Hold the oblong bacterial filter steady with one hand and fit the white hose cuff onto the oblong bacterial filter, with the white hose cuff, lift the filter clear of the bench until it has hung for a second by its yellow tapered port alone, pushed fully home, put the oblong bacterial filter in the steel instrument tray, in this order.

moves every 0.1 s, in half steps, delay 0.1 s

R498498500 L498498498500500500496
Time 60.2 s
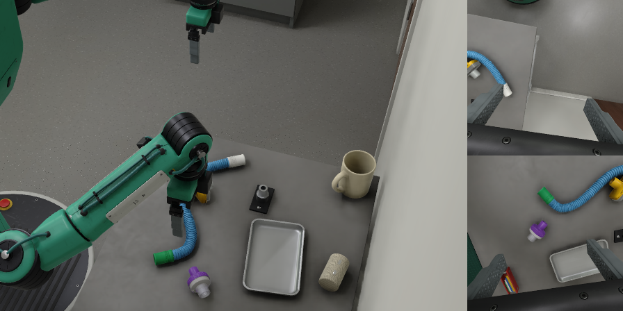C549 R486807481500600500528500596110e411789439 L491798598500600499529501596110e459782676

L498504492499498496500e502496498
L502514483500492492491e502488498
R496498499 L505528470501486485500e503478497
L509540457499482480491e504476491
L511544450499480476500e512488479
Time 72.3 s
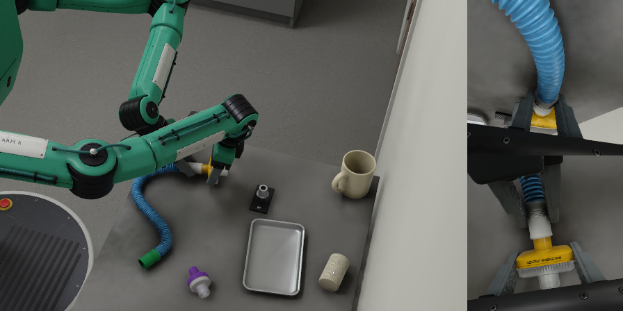C549 R498860552474597502508500600065e435796498 L488858552557582495509500600027e468801646

L522498499
L520498498491500498500
L522498499484500500500
L523498501479498499500
L524498499477498499500
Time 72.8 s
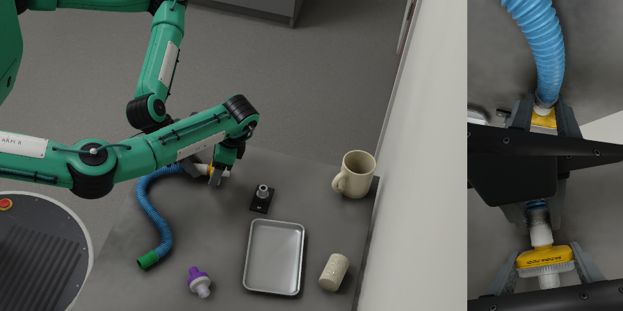C549 R499860552476597502508500600065e435796499 L491858551555583490510506599027e467801649

L524498499477498499500
L522498499477496497500
L521496501485496497500
hold
hold
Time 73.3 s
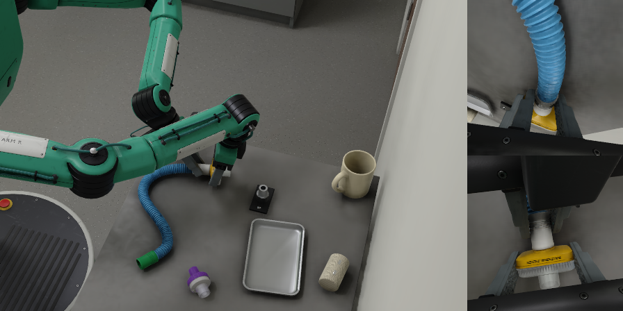C549 R500860552476597502508500600065e435796499 L492858551554581475510524597027e464803657

hold
L521498501513498493500
L523498501527498492500
L523498501533498492500
L521496501531498493500
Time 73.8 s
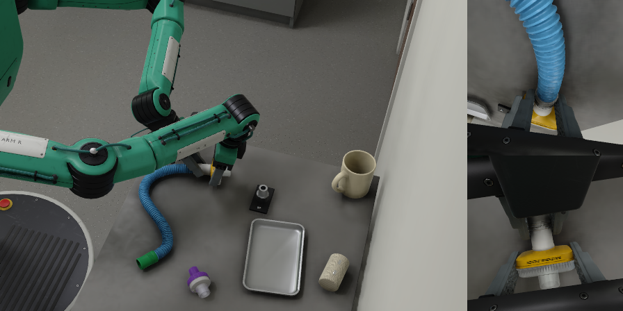C549 R500860552476597503509499600065e435796498 L493858551555582485510512599027e466802653

L519496502521498493500
L517496502
L507498505
L495498505
L486498503
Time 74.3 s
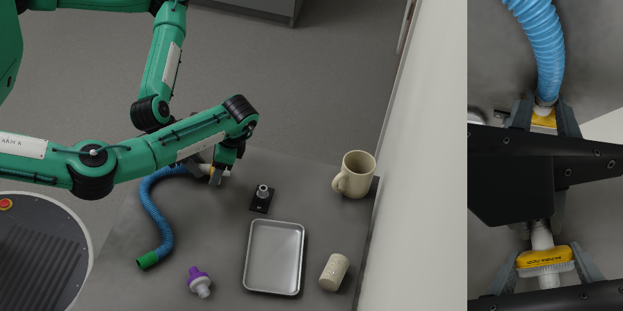C549 R499860552476597503508499600065e435796498 L492858552555583494509501600027e468800646

L484496502
R493500497498500502500 L486496501
hold
L496498499
L502498498
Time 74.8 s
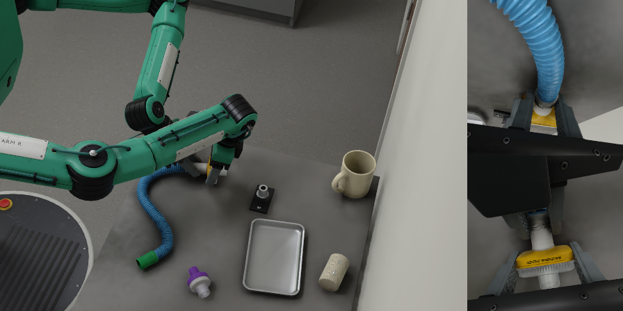C549 R497860552474597503508499600065e435796498 L491858552557582495509500600027e468800646

hold
hold
hold
R498500498498500500520
hold
R496498499500500500500
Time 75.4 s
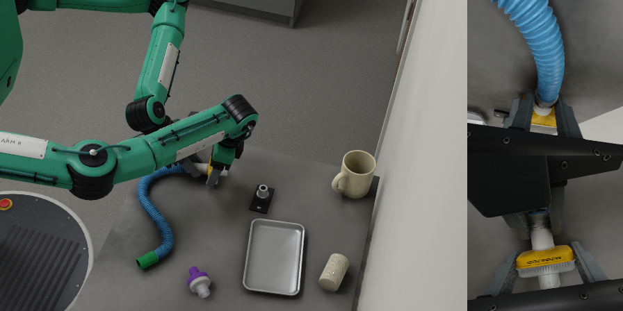C549 R498861552474597502508500600080e435796498 L491858552557582495509500600027e468800646

hold
hold
hold
R502486500
R506464499
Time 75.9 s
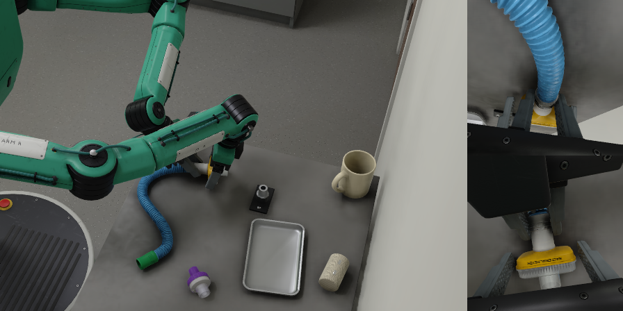C549 R498861552474597502508500600085e435796498 L491858552557582495509500600027e468800646

R511436495500500500503e505462511
R516412490e508450517
R509408469e504454489
R490430439e497466441
R478452411
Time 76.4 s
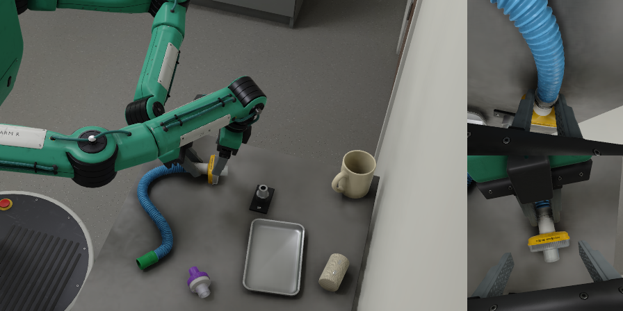C549 R501843549474597502508500600088e436786498 L491858552557582495509500600027e468800646

R469468400
R462476398 L498492498
R460478398500500500500e470494402 L496480501
R462478398e467488411 L496466501500500502500
R462476398e462492416 L496454499501500506500
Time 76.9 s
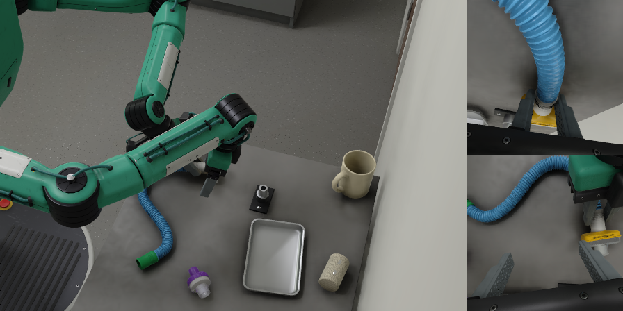C549 R493834520475597502508500600088e428782464 L491856552557582495509500600027e469798646

R462478398e459492421 L496448499501500512500
R464478397e457488428 L498452500503500522500e502488502
R465478399e456470432 L500454502502500526500e504474499
R463478400e453468437 L500454500502500528500e504478499
R462476398e451480439 L500458500504500526500e505476495
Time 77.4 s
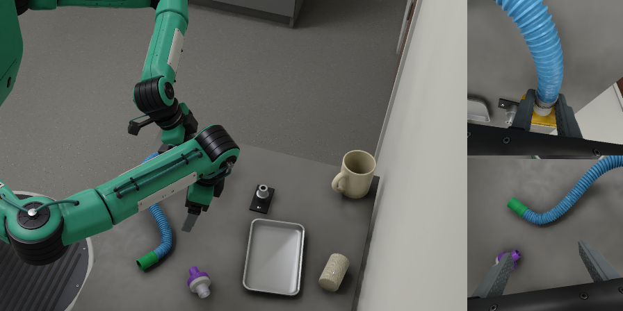C549 R485829495475597502508500600088e418778446 L491844552544590496509500600027e469793647

R463476400e451490446 L498470498502500520500
R468480413e457494456 L498480500501500512500
R475484434e466496469 L498490502
R484488458 L500496502
hold
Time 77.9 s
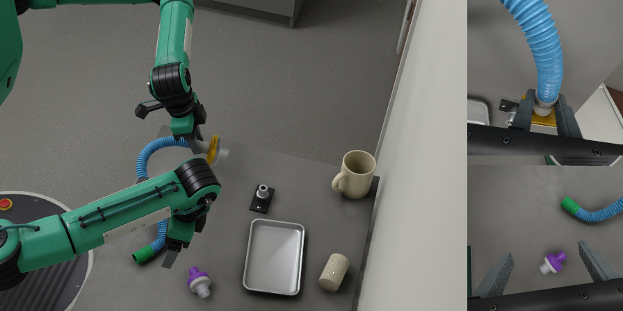C549 R476823469474597502508500600088e403774430 L491837552529596497509500600027e470789646

R498498498
hold
hold
hold
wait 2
R499498504 L497498503
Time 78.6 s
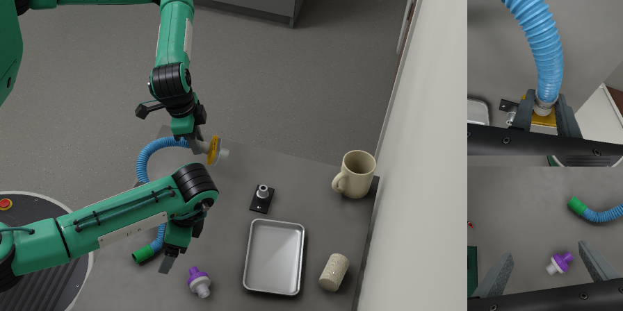C549 R475823468474597502508500600088e403774430 L491837552529596497509500600027e470789646

hold
L498498502
R498498502
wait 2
L507496494500508498500
L515492486500516498500
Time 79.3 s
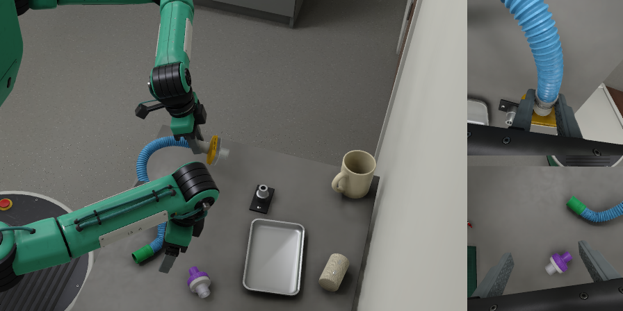C549 R476823468474597502508500600088e403774430 L491837552529596497509500600027e470789646

L526490478500524498500
L535488472497532497500
L536486469497536497500
L536486469497536497500
L536488467497536497500
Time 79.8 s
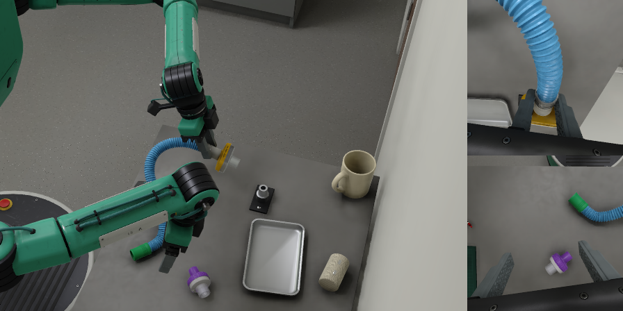C549 R476823468474597502508500600088e403774430 L499835546529595489533500594027e471787644

L537488465497536495500
L542490458497536495500
L544494449497534495500
L548504432494528491500
L549512417491524488500
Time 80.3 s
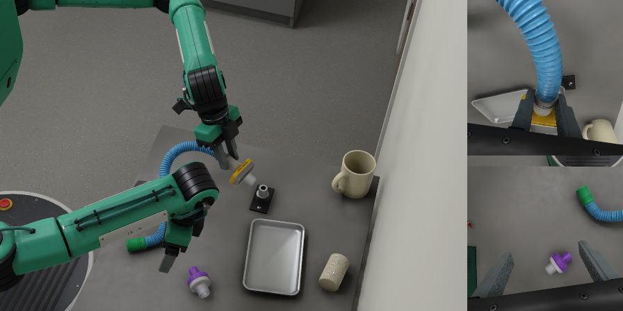C549 R476823468474597502508500600088e403774430 L512833532527593476565500576027e472787633

R498498500 L546522412489514488500
L543528408487504489500
L539532409487500489500
L535536410489502488500
L531546421492504492500
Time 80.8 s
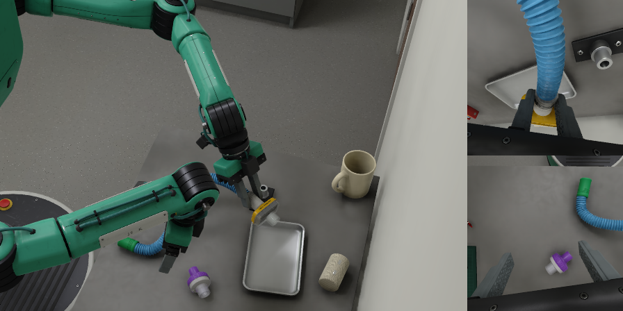C549 R476823468474597502508500600088e403774430 L524840510533588465572500570027e472792616

L523556439495504495500
L511556467
L502550491498500498500
L498534502
L497518503
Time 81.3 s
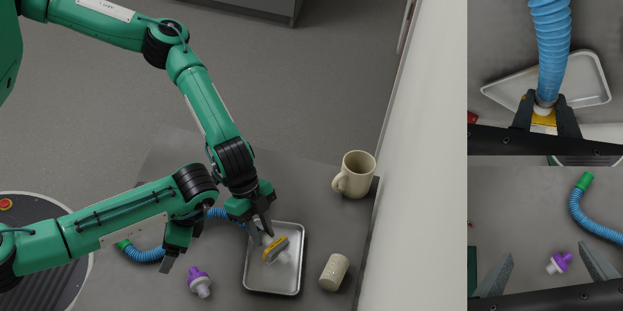C549 R476823468474597502508500600088e403774430 L530855496536585461574500567027e468800601

hold
hold
hold
hold
L497500503500500500517
hold
